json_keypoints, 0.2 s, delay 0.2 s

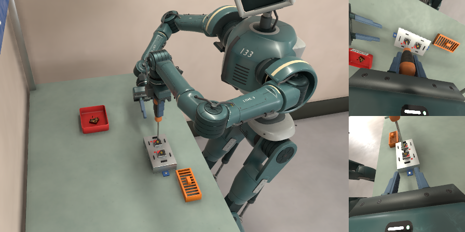R 394 -125 92, 6 86 -51, 100 -8 0, 40. L 404 -3 209, -1 -1 -100, -8 100 -1, 29. Base. Camera 726 953 1000, -29 -72 -63, -94 34 4
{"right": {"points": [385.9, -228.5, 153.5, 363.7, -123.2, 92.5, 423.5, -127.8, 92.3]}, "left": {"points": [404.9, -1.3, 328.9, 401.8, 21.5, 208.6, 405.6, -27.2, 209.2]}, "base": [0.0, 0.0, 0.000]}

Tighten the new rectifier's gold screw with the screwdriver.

{"right": {"points": [385.8, -228.4, 153.3, 363.6, -123.1, 92.3, 423.4, -127.7, 92.1]}, "left": {"points": [403.4, -1.4, 329.4, 394.7, 2.7, 209.3, 411.3, -8.4, 209.4]}, "base": [-0.1, 0.2, 0.000]}
